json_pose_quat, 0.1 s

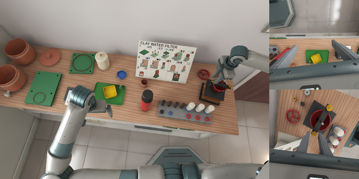R 606 -127 901, 0 -1 -100, -100 -2 0, 30. L 363 563 994, 0 0 -100, 0 100 0, 128. Base. Camera 140 375 1827, 40 0 -92, -1 -100 0
{"right": {"position": [0.606, -0.127, 0.901], "rotation": [0.002, 0.713, -0.701, 0.002], "gripper": 0.030}, "left": {"position": [0.363, 0.563, 0.994], "rotation": [0.001, 0.000, -1.000, 0.001], "gripper": 0.128}, "base": [0.000, 0.000, 0.000]}

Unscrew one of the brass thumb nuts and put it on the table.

{"right": {"position": [0.606, -0.127, 0.883], "rotation": [0.003, 0.686, -0.728, 0.001]}}
